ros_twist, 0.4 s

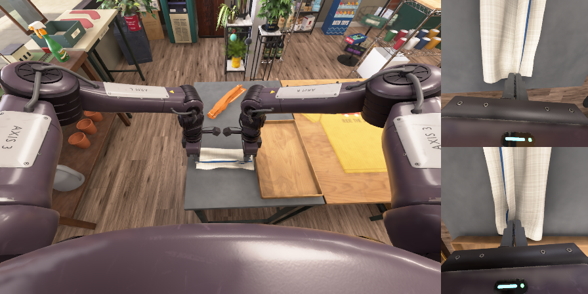R 459 -109 30, -17 0 -99, 99 1 -17, 3. L 459 100 31, -17 0 -99, -99 -1 17, 2. Base. Head 0 57. Camera 126 0 637, 54 0 -84, 0 -100 0

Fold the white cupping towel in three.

right_twist: {linear: {x: -0.003, y: 0.001, z: -0.009}, angular: {x: 0.00, y: 0.02, z: 0.00}}
right_gripper: {position: 0.026}
left_twist: {linear: {x: -0.003, y: 0.001, z: -0.008}, angular: {x: 0.00, y: 0.01, z: 0.00}}
left_gripper: {position: 0.026}
cmd_vel: {linear: {x: 0.000, y: 0.000}, angular: {z: 0.000}}
head: {pan: 0.00, tilt: 0.00}
